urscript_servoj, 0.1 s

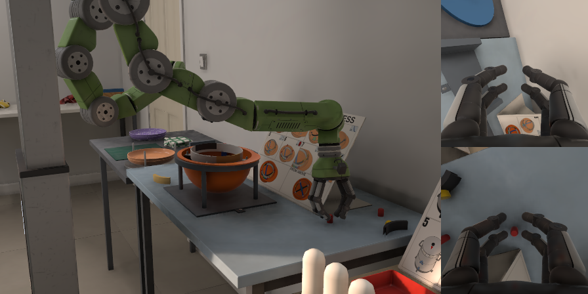R joints 13 18 34 34 135 105 -30, 561 -363 851, -6 -20 -98, -97 26 0, 25, tips 18 -20 147, 18 20 147, -18 20 147, -18 -21 146. L joints 14 -28 43 102 157 78 -48, 547 316 1034, 74 20 -64, 67 -29 69, 26, tips 19 21 147, 18 -21 147, -18 -21 146, -18 21 147. Torso joints 806. Base. Camera -187 -1293 1293, 41 89 -22, 91 -42 -2
servoj([0.2301, 0.3067, 0.5932, 0.6020, 2.3586, 1.8255, -0.5275]) # right
rq_move(205) # right
set_thumb([0.018, -0.020, 0.147]) # right
set_index([0.018, 0.020, 0.147]) # right
set_middle([-0.018, 0.020, 0.147]) # right
set_ring([-0.018, -0.021, 0.146]) # right
servoj([0.2462, -0.4927, 0.7493, 1.7802, 2.7447, 1.3683, -0.8415]) # left
rq_move(203) # left
set_thumb([0.019, 0.021, 0.147]) # left
set_index([0.018, -0.021, 0.147]) # left
set_middle([-0.018, -0.021, 0.146]) # left
set_ring([-0.018, 0.021, 0.147]) # left
set_torso([0.806])
set_base([0.000, 0.000, 0.0000])

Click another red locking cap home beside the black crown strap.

servoj([0.2292, 0.3168, 0.5648, 0.5981, 2.3712, 1.7901, -0.5098]) # right
rq_move(204) # right
set_thumb([0.019, -0.020, 0.146]) # right
set_index([0.018, 0.021, 0.147]) # right
set_middle([-0.018, 0.021, 0.147]) # right
set_thumb([0.019, 0.022, 0.146]) # left
set_middle([-0.018, -0.020, 0.146]) # left
set_base([0.000, 0.000, -0.0001])
